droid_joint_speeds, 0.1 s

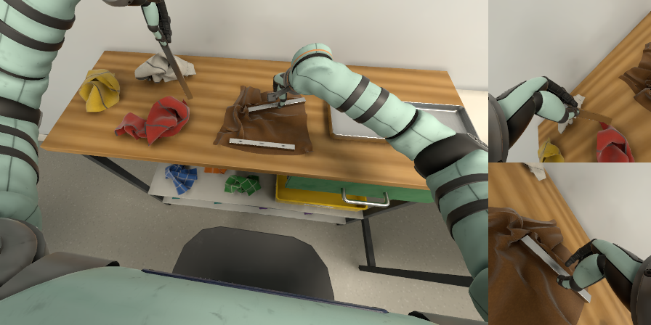R joints 67 32 -51 95 65 -91 73, 567 -23 878, 0 0 -100, 94 35 0, 12, tips 13 22 104, 13 56 105, 5 36 62. L joints 64 58 -19 115 105 -132 97, 526 238 1067, 0 0 -100, -100 -2 0, 2, tips 13 -33 103, 17 -45 104, 3 -51 105. Torso joints 213. Base. Head 8 55. Camera 146 11 1313, 43 8 -90, 14 -99 -2

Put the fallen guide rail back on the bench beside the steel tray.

[-0.07, -0.03, -0.04, -0.06, -0.12, 0.12, -0.05, 0.83, 0.000, 0.000, 0.000, 0.007, 0.011, 0.001, 0.000, 0.000, 0.000, 0.00, 0.00, 0.00, 0.00, 0.00, 0.00, 0.00, 1.00, 0.000, 0.000, 0.000, 0.000, 0.000, 0.000, 0.000, 0.000, 0.000, 0.000, 0.000, 0.000, 0.00, 0.00, 0.00]
